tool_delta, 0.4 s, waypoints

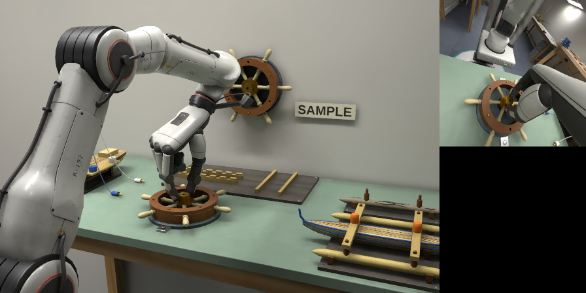R -97 381 991, -1 100 -1, -78 -1 -63, 8, tips 19 45 176, 22 87 178, 10 64 89, -14 61 79, -31 60 72. Base. Camera 436, -1 27 96, 100 3 0

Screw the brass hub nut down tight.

R502499500500500506492t511524492i503477492m500500500r500500500l501500500 B500500500
